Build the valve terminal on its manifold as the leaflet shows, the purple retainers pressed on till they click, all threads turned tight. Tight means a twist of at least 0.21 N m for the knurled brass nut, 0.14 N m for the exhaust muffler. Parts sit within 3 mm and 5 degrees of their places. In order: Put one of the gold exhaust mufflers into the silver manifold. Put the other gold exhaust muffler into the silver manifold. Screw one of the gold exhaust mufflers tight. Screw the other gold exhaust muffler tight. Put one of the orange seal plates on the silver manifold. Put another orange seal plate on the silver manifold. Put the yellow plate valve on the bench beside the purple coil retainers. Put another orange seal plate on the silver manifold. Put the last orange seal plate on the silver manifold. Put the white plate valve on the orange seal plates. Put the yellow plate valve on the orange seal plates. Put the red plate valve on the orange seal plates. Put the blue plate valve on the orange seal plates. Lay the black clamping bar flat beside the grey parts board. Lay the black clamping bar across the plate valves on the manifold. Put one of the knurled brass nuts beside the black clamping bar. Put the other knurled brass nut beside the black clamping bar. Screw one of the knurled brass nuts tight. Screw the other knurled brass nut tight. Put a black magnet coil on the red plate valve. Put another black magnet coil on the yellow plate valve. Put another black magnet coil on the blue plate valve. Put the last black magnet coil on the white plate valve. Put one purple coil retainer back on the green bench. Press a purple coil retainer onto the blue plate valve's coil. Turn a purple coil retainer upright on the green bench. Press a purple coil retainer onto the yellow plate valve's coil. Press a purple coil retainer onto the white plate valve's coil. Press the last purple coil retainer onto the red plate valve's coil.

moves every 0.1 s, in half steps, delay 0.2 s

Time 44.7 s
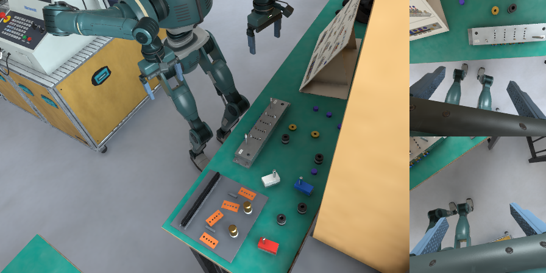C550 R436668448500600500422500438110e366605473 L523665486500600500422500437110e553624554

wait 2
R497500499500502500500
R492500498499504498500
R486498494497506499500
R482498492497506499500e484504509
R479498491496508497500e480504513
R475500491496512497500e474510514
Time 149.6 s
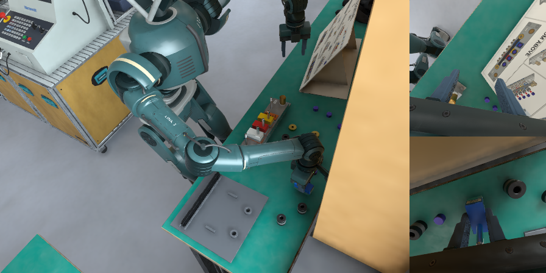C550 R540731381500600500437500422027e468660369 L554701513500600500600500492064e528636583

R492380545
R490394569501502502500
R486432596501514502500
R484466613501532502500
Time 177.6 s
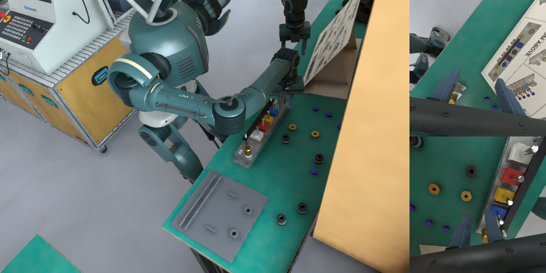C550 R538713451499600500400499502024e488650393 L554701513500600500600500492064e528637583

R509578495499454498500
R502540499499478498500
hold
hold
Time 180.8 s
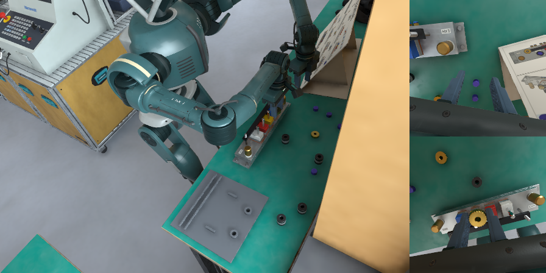C550 R525705441501600500445500417029e481645380 L558714478500600501575500566045e549631547

R422506469499400503500 L513544381499416498500e504528373
R422514469498402501500 L513544384499420498500e494536383
R431530473500408500500 L512538396499432498500
R444544480501420502500 L508534414497448499500
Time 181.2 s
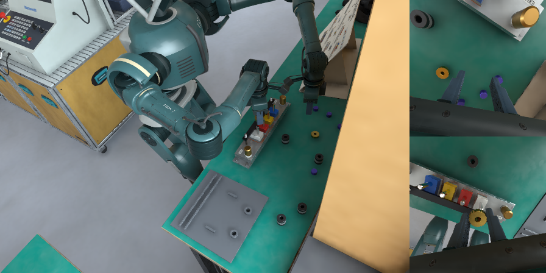C550 R509706435500600500512500401029e471644370 L560724454500600501523499597045e553636521

R467532488499450503500 L507520449497470499500
hold
R500500500
R500500500500500500500 L501500502500500500500
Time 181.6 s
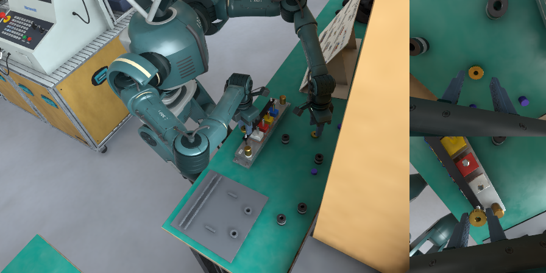C550 R497712431500600500562500421029e464647364 L561731436500600500485500599045e550643504

hold
R500500500 L500500500
L500502500
L500518500
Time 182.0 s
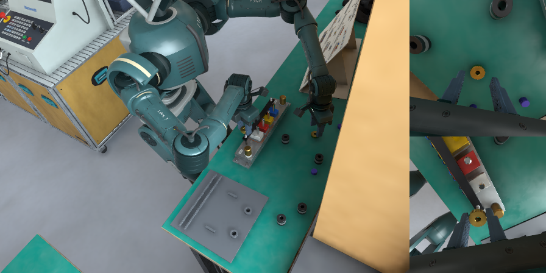C550 R497712430500600500563500422029e464647364 L562731436500600500484500599045e550643503

L497534499
L497536499
R500502500 L500526500
R502512499 L501518502
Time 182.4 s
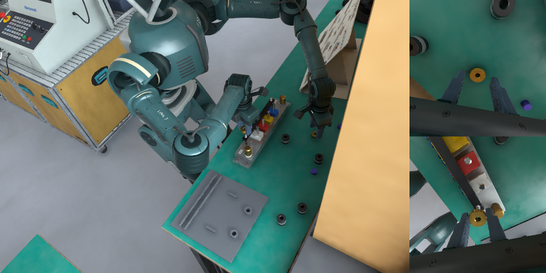C550 R497712431500600500563500422029e464647364 L562734436500600500484500599045e550646503

R503522501 L500514500500500500476
R503522501
R500518500
R500516500
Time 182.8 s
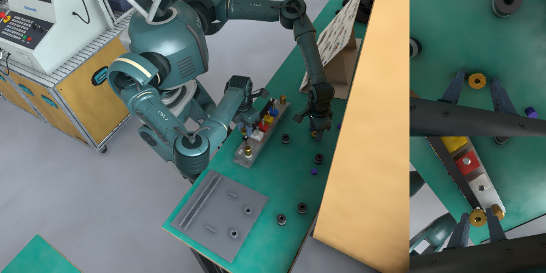C550 R497715430500600500563500422029e464648364 L562739436500600500484500599045e549648502

R500516500
R500514500
R500510500
R500506500 L500500500500500500490
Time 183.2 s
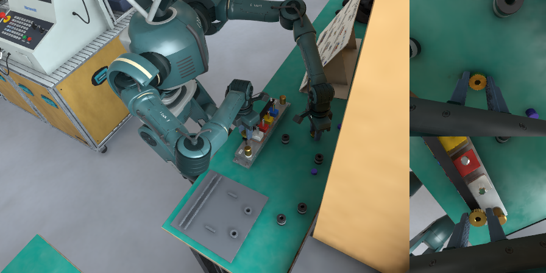C550 R498719431500600500563500422029e464650364 L561739436500600500484500599029e549649502

hold
hold
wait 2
R500506500500550500500
R500506500500598500500
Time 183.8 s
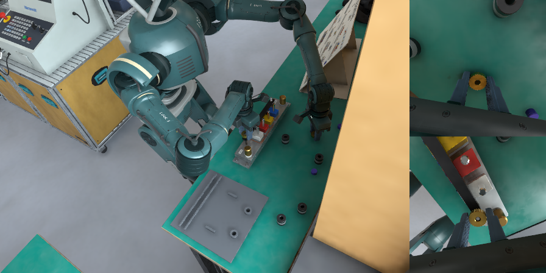C550 R497719431500600500563500422029e464650364 L561739436500600500484500599028e549649502

R500506500500622500500
R500506500500626500500
R500506500500626500500
R500506500500626500500 L502494499
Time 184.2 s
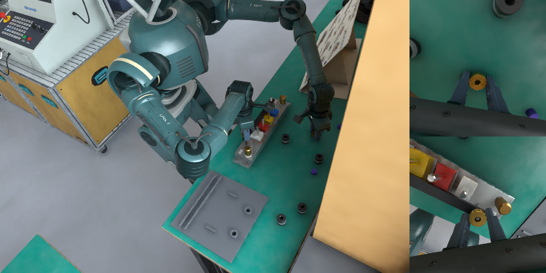C550 R498719430500600500502500400029e464653364 L561739436500600500484500599028e549649502

R500506500500626500500e496518500 L501470502500496500500
R500506500499626498500 L497438504500492500500
R500506500499626498500 L490406510500484500500
R500506500502626499500 L477390521500476500500
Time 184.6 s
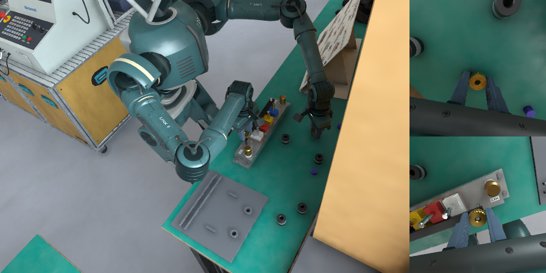C550 R497719430499600500424500435029e462657364 L561735436500600500483500599028e549647502

R500506500502626499500 L457400543500472500500e506418558
R501506502500626500500 L438424565501470502500e504428571
R503506501500626500500 L419458582501468502500
R503506501499626498500 L411484591501468502500
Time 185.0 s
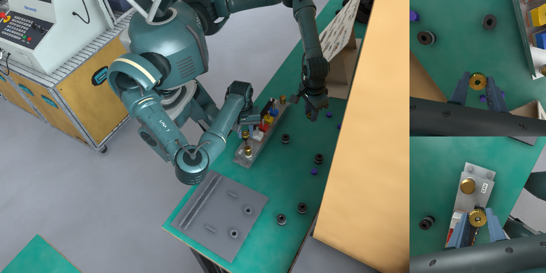C550 R497719430500600500402500518029e461662364 L555715442501600499467501594028e551633511

R503506501499626498500 L407500593501468502500
R502506499501626497500 L411504591501470502500
R502506499501626497500 L419510582503474501500
R502506499499618498500 L434512567503480501500e496494534
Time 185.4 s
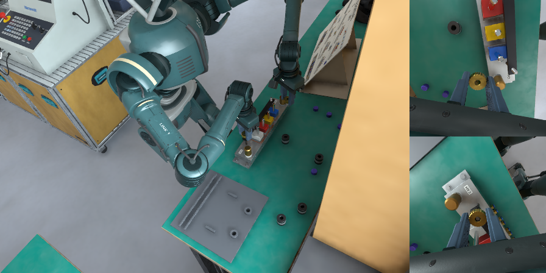C550 R497719430499600500452500588029e460667365 L537711461501600499446501584028e551625527

R502506499500578500500 L460510540501488502500
hold
hold
hold
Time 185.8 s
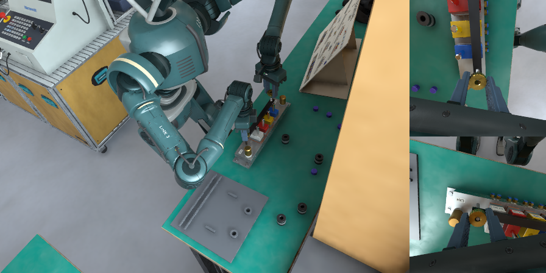C550 R497719431500600500517500599029e458672367 L526712472500600499436501577028e550623535

L500500500
hold
R502506499500528500500
R502506499500574500500
R502506499500610500500
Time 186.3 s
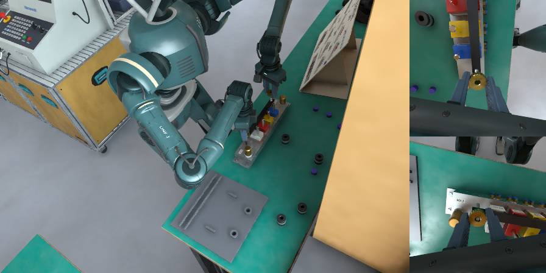C550 R497719431500600500517500599029e458672367 L526713472500600500437500577028e550623535

R502506499500624500500e497510504
R502506499500626500500
R502506499500626500500
R502506499500600500510e493522508
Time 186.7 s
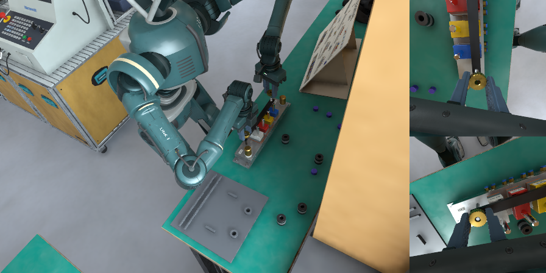C550 R497720431500600500574500567029e457675368 L526713472500600500437500577028e550623535

R501506497500554500509
hold
R500502500
L500506500
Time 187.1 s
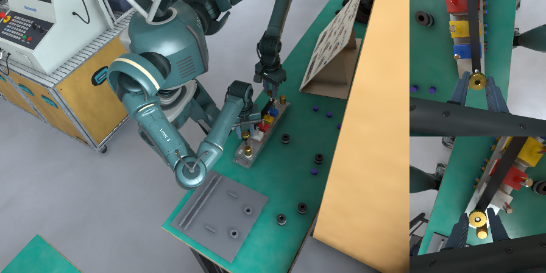C550 R497720431500600500600500507038e456679369 L526713472500600500437500577028e550623535

L502516499
R500498500500472500500 L502522499
R500496500500426500500 L502518499
R502494499500390500500 L500516500
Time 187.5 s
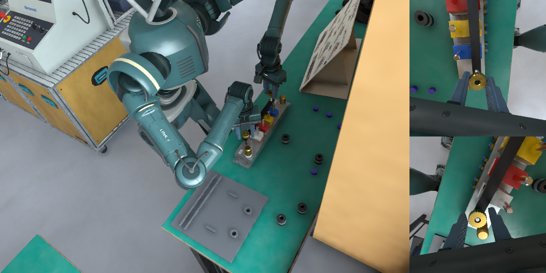C550 R497720431500600500600500506038e456679369 L526714472500600500436500577028e551624535

R500496500500378500500 L500516500
R500500500500376500500 L500516500e504522498
R500500500500374500500 L500514500e504526503
R500500500500402500500 L500510500e503522505
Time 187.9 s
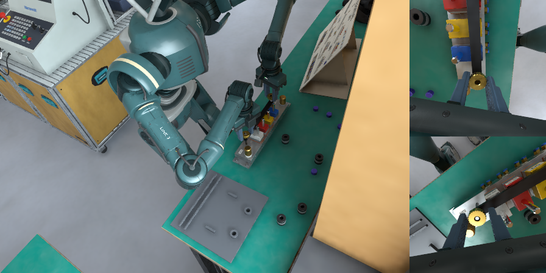C550 R498720431500600500575500566038e458674367 L526718472500600500437500577028e551627534

R500500500500450500500
R500500500500486500500
R502500499500498500500
R500500500
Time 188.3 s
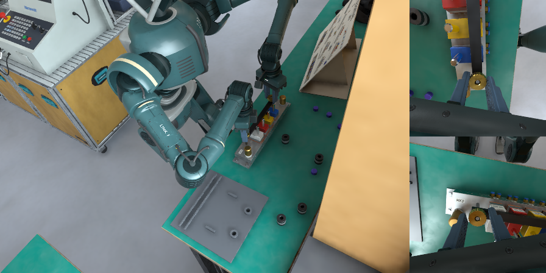C550 R497720431500600500518500598038e459669366 L526719472500600500437500577028e552630534

hold
L500506500500526500500
L500506500500570500500
L500506500500602500500e500494496
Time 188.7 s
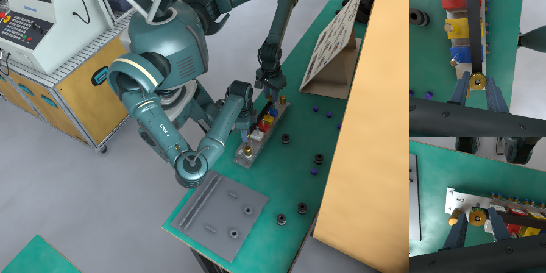C550 R497720431500600500517500599038e459669366 L526719472500600500437500577028e552630534

L500506500500614500500
L500506500502618499500
L500506500502618499500e501492493
L500506500500618500500
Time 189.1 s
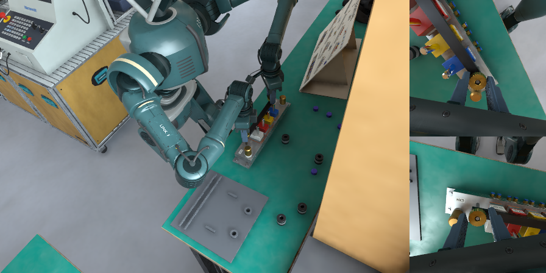C550 R497720431500600500517500599038e459669366 L526719472500600500493500600028e552629534

L500506500500618500500e498490488
L500506500502618499500
L500506500502618499500
L499506498502618499500e503512501
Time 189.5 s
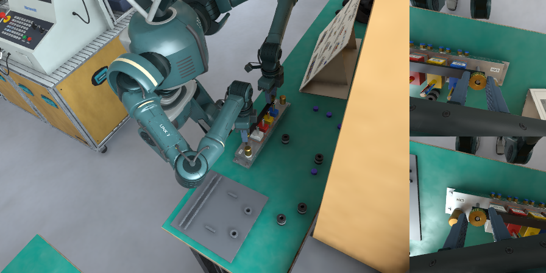C550 R497720431500600500517500599038e459669366 L526719472500600500569500573028e551627533

L499506498500618500500
L499506498500618500500
L499506498500618500500
L499506498501618502500
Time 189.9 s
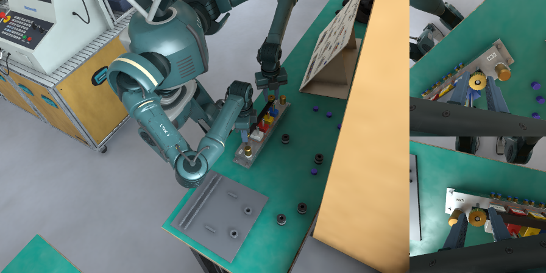C550 R497720431500600500517500599038e459669366 L526719472500600500600500498028e552628533

L499506498502618499500
L499506498502618499500e500492491
L499506498501618502500
L497506499501618502500e502512504
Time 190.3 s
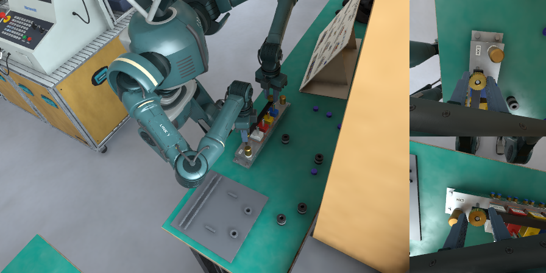C550 R497720431500600500517500599038e459669366 L526719472500600500566500425028e551627533

L497506499501618502500
R502500499500474500500 L497506499503618501500
R500500500500426500500 L497506499503618501500
R500500500500390500500 L497506499503618501500
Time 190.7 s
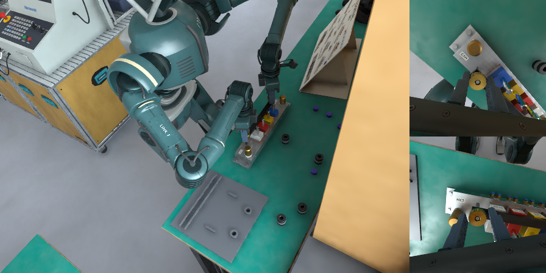C550 R497720431500600500517500599038e459669366 L526719472500600499489499401028e551628533

R500500500500378500500 L497506499501618502500e500492491
R501500497500376500500 L498506501501618502500
R499502498500374500500 L498506501502618499500
R500500500498374501500 L498506501502594499510
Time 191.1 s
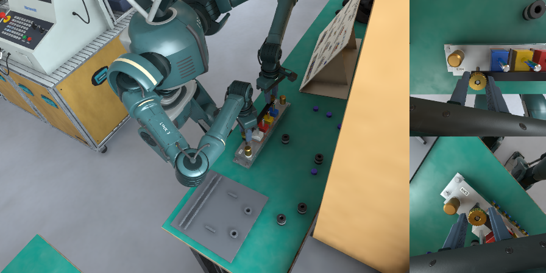C550 R498720431500600500453500588038e460665365 L526719472500600500419500441028e551627533

R501500502498374501500 L498506501503550501500
R501500502500376500500
R500500500501376502500e508470498 L500500500500502500500
R499500498501374502500 L500498500499474498500e499494498
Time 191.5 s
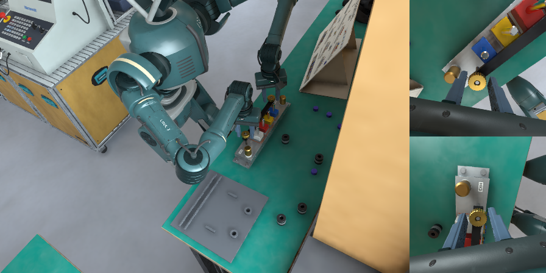C550 R497720430500600499402500518038e462660365 L526720472500600500400500500038e551627532

R500500500500374500500 L500496500499426498500
R500500500500376500500 L500494500500390500500
R500500500500376500500 L500496500498376501500e500506509
R500500500500376500500 L502500499498374501500
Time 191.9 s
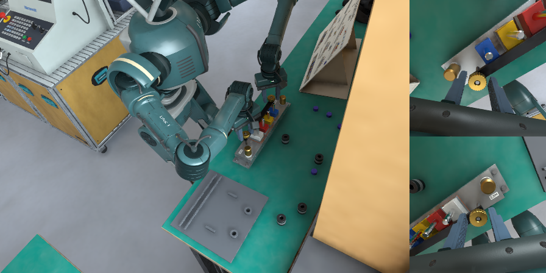C550 R498720430500600500424500435038e463655364 L526720472501600500402501478038e551626532

R500500500498374501500 L500500500500374500500
R500500500498374501500 L500500500500374500500e502506504
R500500500500376500500 L500500500499376498500
R500500500500402500500 L500500500499376498500
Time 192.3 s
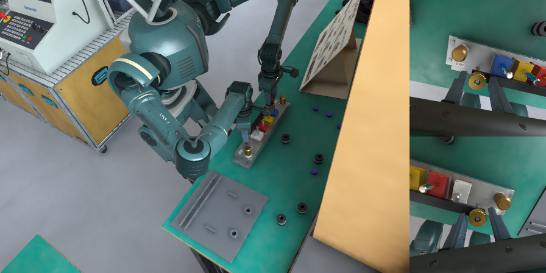C550 R497720430500600500503500400038e464651364 L526719472500600500456500410038e552628533

R500500500500448500500 L500500500498376501500e500510509
R500500500500486500483 L500502500498374501500
R500500500 L500500500500374500500
L500500500500376500500e500506500
